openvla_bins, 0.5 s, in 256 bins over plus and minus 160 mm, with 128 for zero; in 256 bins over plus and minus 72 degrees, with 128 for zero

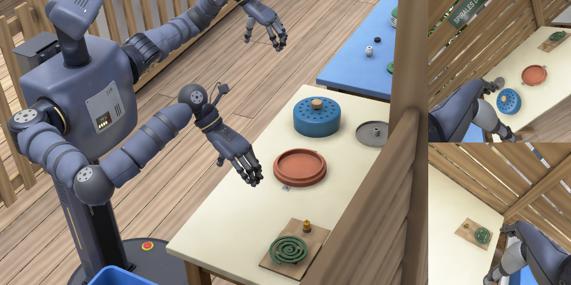R 63 69 1598, 11 79 60, 81 28 -51, 96, tips 15 -12 123, 21 106 124, 4 106 125, -13 107 122, -28 104 102. L 152 -310 1977, 11 79 60, -81 -28 51, 96, tips 15 12 123, 21 -106 124, 4 -106 125, -13 -107 122, -28 -104 102. Base. Camera 1290, -11 -79 -61

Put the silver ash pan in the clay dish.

128 129 128 128 128 128 255 128 128 128 128 128 128 128 128 128 128 128 128 128 128 128 128 128 127 128 128 128 255 128 128 128 128 128 128 128 128 128 128 128 128 128 128 128 177 123 107
